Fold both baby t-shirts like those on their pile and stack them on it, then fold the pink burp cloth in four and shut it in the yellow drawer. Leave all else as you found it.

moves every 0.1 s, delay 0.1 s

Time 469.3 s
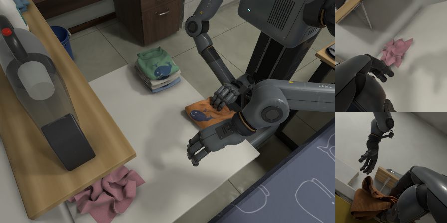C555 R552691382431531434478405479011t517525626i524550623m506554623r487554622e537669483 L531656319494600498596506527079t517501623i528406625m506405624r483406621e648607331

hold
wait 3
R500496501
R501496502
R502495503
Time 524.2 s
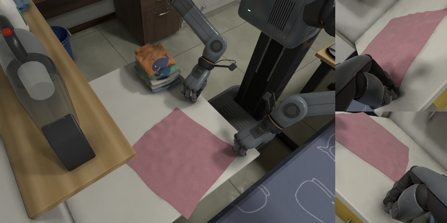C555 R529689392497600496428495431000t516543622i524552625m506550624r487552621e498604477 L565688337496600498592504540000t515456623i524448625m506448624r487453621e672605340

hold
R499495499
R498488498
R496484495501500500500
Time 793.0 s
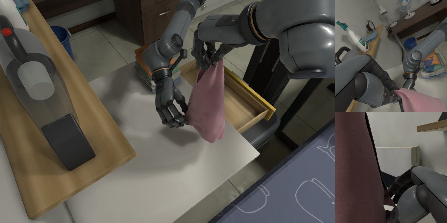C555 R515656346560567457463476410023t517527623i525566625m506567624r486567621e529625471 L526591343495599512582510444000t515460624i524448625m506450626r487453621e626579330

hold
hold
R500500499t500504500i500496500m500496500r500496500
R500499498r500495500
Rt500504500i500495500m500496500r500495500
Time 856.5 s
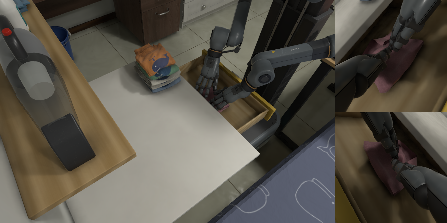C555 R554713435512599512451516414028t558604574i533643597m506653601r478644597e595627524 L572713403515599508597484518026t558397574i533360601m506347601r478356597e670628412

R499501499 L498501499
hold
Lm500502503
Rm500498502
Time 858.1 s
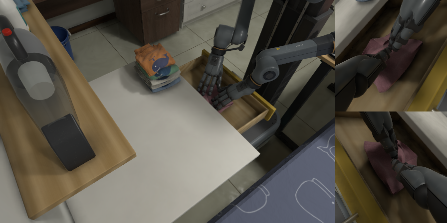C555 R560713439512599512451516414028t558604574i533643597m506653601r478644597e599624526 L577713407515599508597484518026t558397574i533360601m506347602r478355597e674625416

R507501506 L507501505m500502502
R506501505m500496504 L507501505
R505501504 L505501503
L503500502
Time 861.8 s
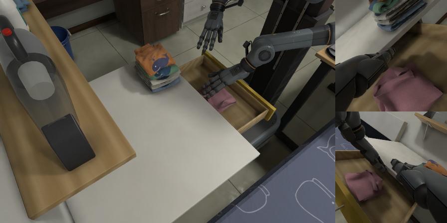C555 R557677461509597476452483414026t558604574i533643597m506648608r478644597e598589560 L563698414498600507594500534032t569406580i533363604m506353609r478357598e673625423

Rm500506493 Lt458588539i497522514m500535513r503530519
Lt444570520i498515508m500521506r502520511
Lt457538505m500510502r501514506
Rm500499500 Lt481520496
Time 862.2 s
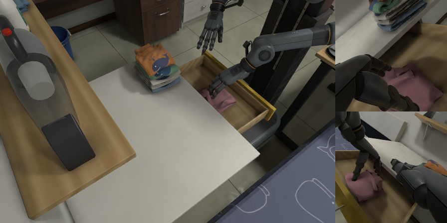C555 R557677461509597476452483414027t558604574i533643597m506650605r478644597e598589560 L563698414498600507594500534094t532500625i529391622m506390625r481387619e673625423

Lt490509497
Rm500503495 L499501500t494503499i500501500m500503500r500504500
L499502500e499502494
L498503500t499497501i500502501m500505500r500504500e499502493
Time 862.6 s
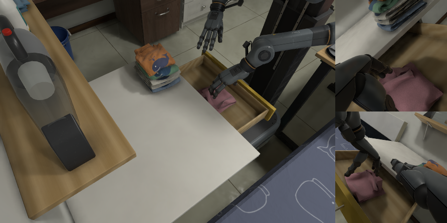C555 R557677461509597476452483414026t558604574i533643597m506648607r478644597e598589560 L563698414498600507594500534096t518512622i529398625m506394625r482394621e673625423

L497503500t500493502m500501500e497502496
L497504500t500498501i500500499m500501500r500503500e497502497
L497505501t499496501i500503500m500505500r500505500e497503494
Rm500499500 L497505501t499497500i500504500m500504500r500505500e497503494
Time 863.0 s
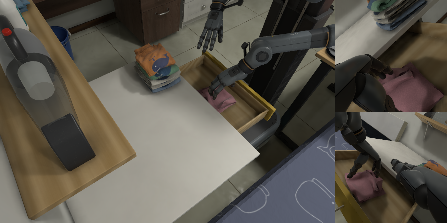C555 R557677461509597476452483414026t558604574i533643597m506650606r478644597e598589560 L562700414498600507594500534093t517508624i528400625m506396625r482398621e672626420

Rm500503496 L496505500499500501500i500505500m500505500r500505500
L496506500t500497500m500505500r500505500
L497507500t500497500i500504500r500505500e496503493
L497507500t500492500i500504500m500508500r500505500e496504491
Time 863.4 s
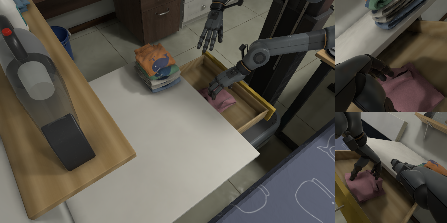C555 R557677461509597476452483414026t558604574i533643597m506649606r478644597e598589560 L560702414497600506594501534082t517503624i528405625m506403625r483405621e670627419

L497507500t500491500i500504500m500505500r500505500
L497507501t500491500i499508500m500508500r500505500
L497507500t500498500i500504500m500505500r500505500e496502495
L498506500500500501500t500498500i500504500m500505500r500505500e497502492
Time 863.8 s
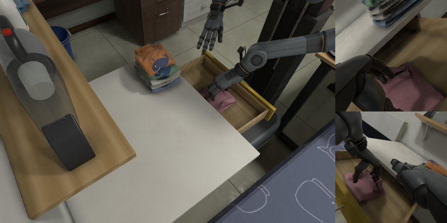C555 R557677461509597476452483414026t558604574i533643597m506649606r478644597e598589560 L559705414497600506594501534064t517493624i527413625m506412625r484411621e669628417

L499506500i500504500m500505500r500505500e498502496
L498506500t500493500m500505500r500505500e497502500
L498505500t500498500i500504500m500505500r500505500e497501501
L499504500t500498500i500504500m500505500r500505500e498501498
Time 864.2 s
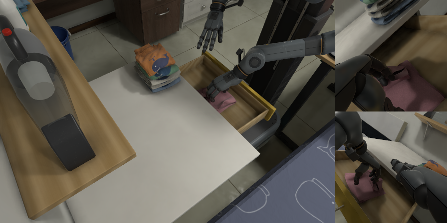C555 R557677461509597476452483414026t558604574i533643597m506649606r478644597e598589560 L558708414496600506594502534057t517491624i527417625m506417625r484417621e667629415

L499504500t500498500i500504500e498501495
Li500504500e499501494
Lt500497500r500501500
Lt500496500
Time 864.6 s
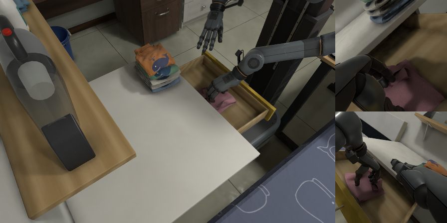C555 R557677461509597476452483414026t558604574i533643597m506649606r478644597e598589560 L558709414496600506594502534049t517487624i526422625m506422625r485422621e666629414

L500500500t500496499i500503499m500502499r501506500
Lt500499500i500500499m500501500r500501500
Lt500500499i500499500r500499500
hold
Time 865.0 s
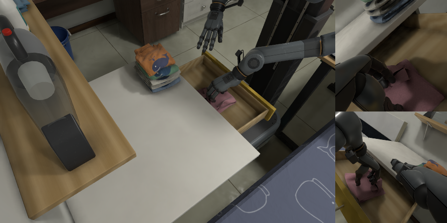C555 R557677461509596476452483414026t558604574i533643597m506649606r478644597e598589560 L558709414496600506594502534044t517484624i526424624m506423625r485424621e666629414

L498501499
L496503498500500501500
L496505498t500500501
L497507499e495502494
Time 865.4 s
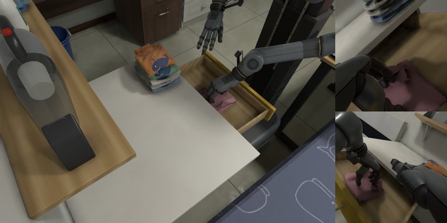C555 R557677461509597476452483414026t558604574i533643597m506649606r478644597e598589560 L557710414495600506594503534045t517484623i526422625m506423625r485423621e666630414

L498506500e496503490
L500505500m500499500e498502491
R500500500 L501505500e499501494
Lt500498499
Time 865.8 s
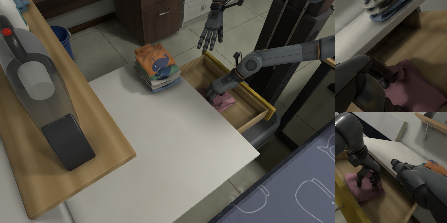C555 R557677461509597475452483414026t558604574i533643597m506649606r478644597e598589560 L556711413495600506594503534045t517485624i526423625m506424624r485423621e664631411

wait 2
Lt500498500m500497501
Lt500500501i500497500m500494501r500497500
L499504500i500496500
L498504499t500501500i500496500m500493501r500497500
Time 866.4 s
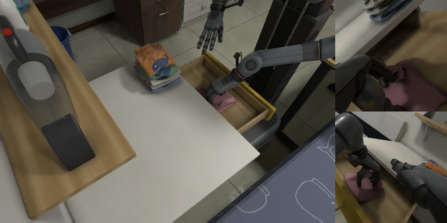C555 R557677461509597476452483414026t558604574i533643597m506649606r478644597e598589560 L556711413495600506594503534047t517485624i526422625m506422624r485421621e664631410

L498504498t501504500i501494500m500492501r500497500
L498504498t501503500r500498500
L498504498t501506500i501493500m500490501r500496500
L498504499r500497500
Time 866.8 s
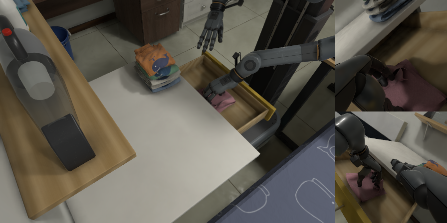C555 R557677461509597476452483414026t558604574i533643597m506649606r478644597e598589560 L555711413495600506594503534054t517488624i527416625m506419624r484419621e663631409

L498504499t501508500i501494500m500487501r499493500
L498504498i500499500r500495500
L498504498t501511499i500498500m500484500r499492500
L498504499t501509499i500501500m500487500
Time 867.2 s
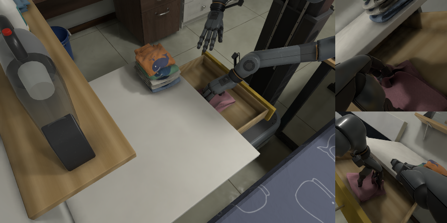C555 R557677461509597476452483414026t558604574i533643597m506649606r478644597e598589560 L554711413495600506594503534064t517492624i527411625m506414624r484412621e662631409

L498504499t500513499i500497500m500483500r500495500
L497504498m500484500r500498500
Lt500509499
Lt500506499r500501500
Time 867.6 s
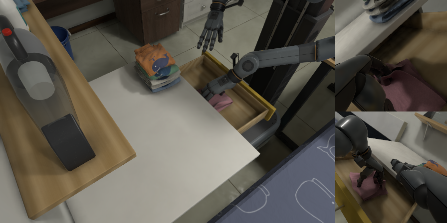C555 R557677461509596475452483414026t558604574i533643597m506649606r478644597e598589560 L553711412494600506594503534077t517501623i528408625m506406624r483407621e661632409

Lt500501500i500501500m500494500r500502500
Lt500493501i500504500m500500501r500505500
Lt500488501i500506500m500503500
L501501500t500487501i500506500m500504500r500504500
L501499500t500490500m500504500r500503500
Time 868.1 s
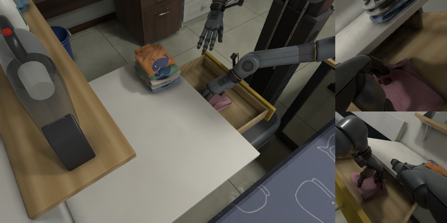C555 R557677461509596475452483414026t558604574i533643597m506649606r478644597e598589560 L552711412494600506594503534075t517499624i527411625m506405624r484410621e661632409

L501496500t500495500m500504500r500504500
L500493500i500502500m500504500r500505500
L501490500i500503500m500504500r500505500
L501487500t500508500i501494500m500498500r499493500
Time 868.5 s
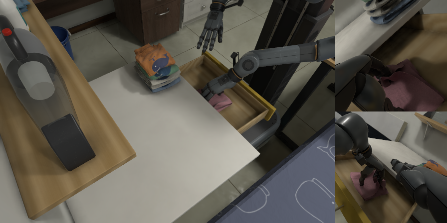C555 R557677461509597476452483414026t558604574i533643597m506649606r478644597e598589560 L553710412495600506594503534062t517490624i527414625m506409624r484414621e662632409

L502486501i501492500r499491500
L501490501
hold
Lr500499500
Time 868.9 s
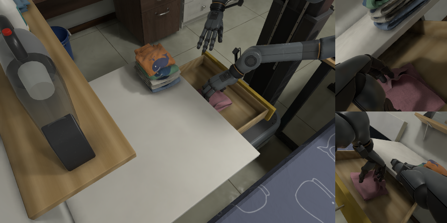C555 R557677461509597476452483414026t558604574i533643597m506649606r478644597e598589560 L553705412495600506594503534073t517498624i528408625m506408624r483409621e664631408

L500500500
Lt500501500
hold
hold
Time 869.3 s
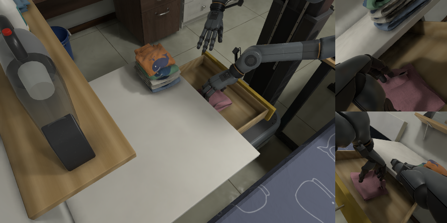C555 R557677461509597476452483414026t558604574i533643597m506649606r478644597e598589560 L553704413495600506594503534075t517499624i528408625m506408624r483408621e664631408

hold
R501504500500498499500 L503495498
R501508501500495498500 L507490496500501501500
R501512501500493498500 L510486495
R500514502500493498500 L512484494501502501500
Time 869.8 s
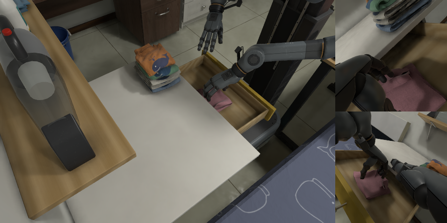C555 R557679461512596476456484412026t558604574i533643597m506650606r478644597e593589561 L555702411494600506594504533075t517499624i528408625m506408624r483408621e666630407

R499515502500492497500 L515482493501502501500
R499516501501490496500 L517481492501503501500
R498515500501489496500 L519482490501503501500
R496515499502488495500 L521482489502503502500
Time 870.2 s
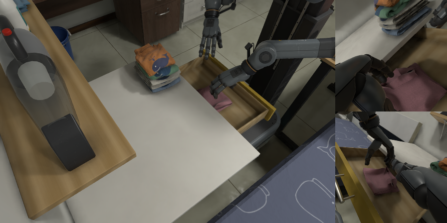C555 R557686462519596479467486407026t558604574i533643597m506650606r478644597e577591563 L562694408493599508595504530075t517499624i528408625m506408624r483408621e674626403

R493515498502488495500 L524483488502504503500
R491515497502488495500 L527484487502504503500
R490515495503488495500 L528486486502505503500
R489515494503488495500 L529487486502505503500
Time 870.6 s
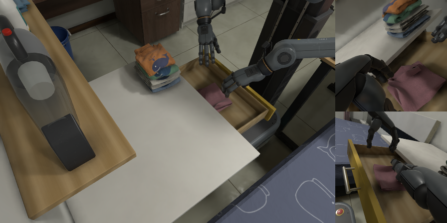C555 R554693461529595486484491402026t558604574i533643597m506650606r478644597e551591558 L573686403489599511597508524075t517499624i528408625m506408624r483408621e686618396

R490517494503489495500 L528488486502505502500
R491518493503490496500 L527489487503505502500
R493520491503490497500 L526492488503505501500
R495520489503491497500 L525493489502505500500
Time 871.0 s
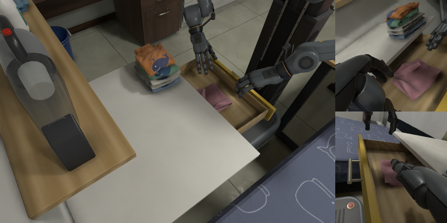C555 R550701459536593496499496400026t558604574i533643597m506650606r478644597e526590544 L585681398487598515598511517075t517499624i528408625m506408624r483408621e696604387

R496520489503492498500 L522495490502504500500
R498519489503493498500 L519496492502503500500
R499516490502494498500 L517497493501503500500
R499513492501495499500 L514498494501503500500
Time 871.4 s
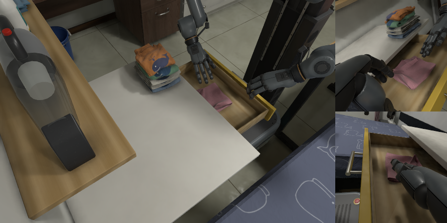C555 R549709455540592504510500401026t558604574i533643597m506650606r478644597e512591525 L594679394488597519599510512075t517499624i528408625m506408624r483408621e701592380

R499508495 L508499497
hold
hold
hold
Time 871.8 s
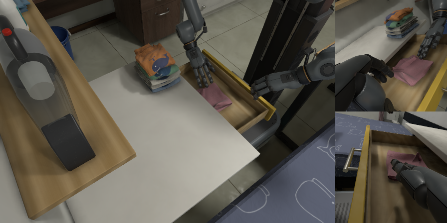C555 R548712453540591506513500401026t558604574i533643597m506650606r478644597e509593516 L597679392488597520599510510075t517499624i528408625m506408624r483408621e702587377

hold
R501501498
R501503496
R501504495
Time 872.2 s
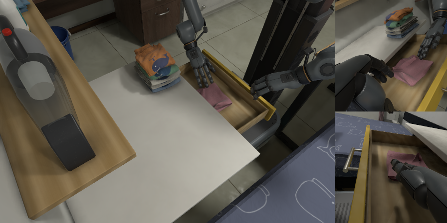C555 R548712452540591506513500401026t558604574i533643597m506650606r478644597e509593516 L597679392488597520599510510075t517499624i528408625m506408624r483408621e702587377

R501503494
R501502493
R502502492
R502501491
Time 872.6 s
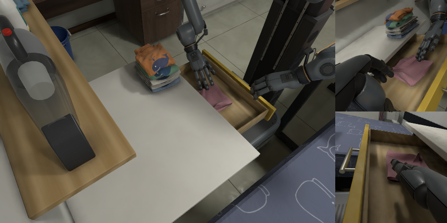C555 R549713450540591506513500401026t558604574i533643597m506650606r478644597e509595515 L597679392488597520599510510075t517499624i528408625m506408624r483408621e702588377

R501500489
R501500488
R502500488
R502500488
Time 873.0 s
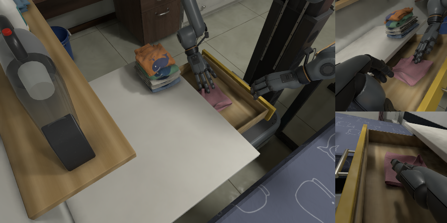C555 R549714446540591506513500401026t558604574i533643597m506650606r478644597e510597513 L597679392488597520599510510075t517499624i528408625m506408624r483408621e702588377

R501500487500501500500
R501500486
R501500487500501500500
R500500487500501500500
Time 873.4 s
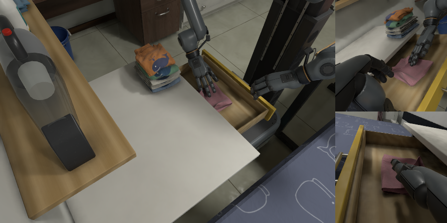C555 R550714439540591505512500401026t558604574i533643597m506650606r478644597e510599511 L597679392488597520599510510075t517499624i528408625m506408624r483408621e702588377

R501500487500501500500
R501500486500501500500
R501500487500501500500
R500500487500501500500
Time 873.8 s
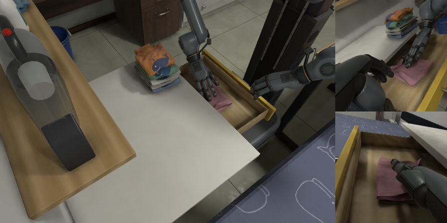C555 R551714433540591505511501401026t558604574i533643597m506650606r478644597e511601508 L597679392488597520599510510075t517499624i528408625m506408624r483408621e702588377

R499500487500502500500
R499499487
R500499489500502501500
R498499490
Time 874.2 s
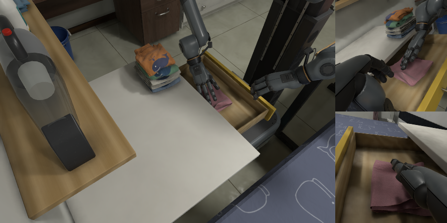C555 R550714428541591504509501400026t558604574i533643597m506650606r478644597e512603506 L597679392488597520599510510075t517499624i528408625m506408624r483408621e702588377

R497500494500502500500
R494499494499502500500
R494499496500503500500
R494499497
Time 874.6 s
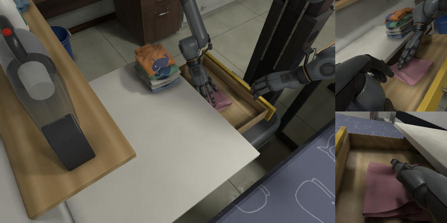C555 R549713425540592503505500400026t558604574i533643597m506650606r478644597e514605506 L597679392488597520599510510075t517499624i528408625m506408624r483408621e702588377

R495500499500502500500
R497500499
hold
hold
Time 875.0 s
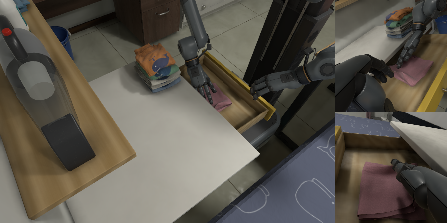C555 R547713424540592502503501400026t558604574i533643597m506650606r478644597e514605507 L597679392488597520599510510075t517499624i528408625m506408624r483408621e702588377

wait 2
R497500502
R493499505
R491499508
R491500510
R491500512
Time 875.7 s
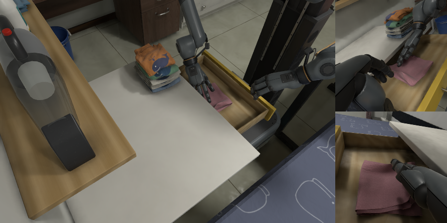C555 R545713426540592502503501400026t558604574i533643597m506650606r478644597e512603507 L597679392488597520599510510075t517499624i528408625m506408624r483408621e702588377

R490499514
R490500516
R490500517
R490500519e492486498
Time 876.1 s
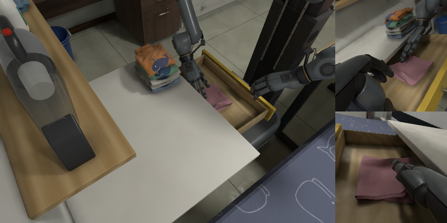C555 R541713432540592502503500400026t558604574i533643597m506650606r478644597e509598507 L597679392488597520599510510075t517499624i528408625m506408624r483408621e702588377

R491499521
R493498521
R494497521
R496495520500499500500
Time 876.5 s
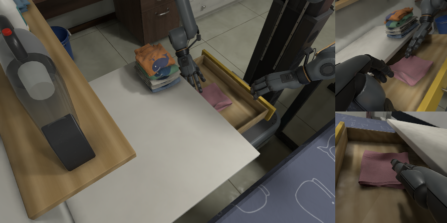C555 R537713440540592501503500400026t558604574i533643597m506650606r478644597e506593508 L597679392488597520599510510075t517499624i528408625m506408624r483408621e702587377

R498494519500498500500
R501494518
R503495516500499499500
R505495514
